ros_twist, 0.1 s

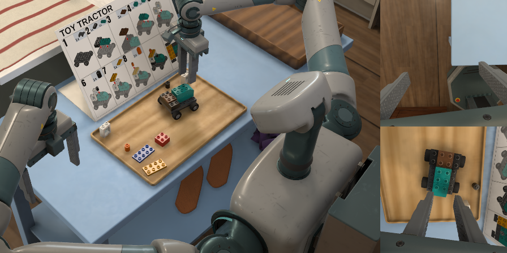R 577 -337 115, 0 0 -100, 96 -27 0, 37. L 517 252 248, 0 0 -100, 0 -100 0, 128. Camera -217 749 1358, 39 -55 -74, -79 -61 3

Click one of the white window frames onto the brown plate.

right_twist: {linear: {x: 0.125, y: -0.131, z: -0.098}, angular: {x: 0.01, y: -0.02, z: 0.57}}
right_gripper: {position: 0.037}
left_twist: {linear: {x: -0.001, y: 0.001, z: 0.000}, angular: {x: 0.00, y: 0.00, z: 0.00}}
left_gripper: {position: 0.128}
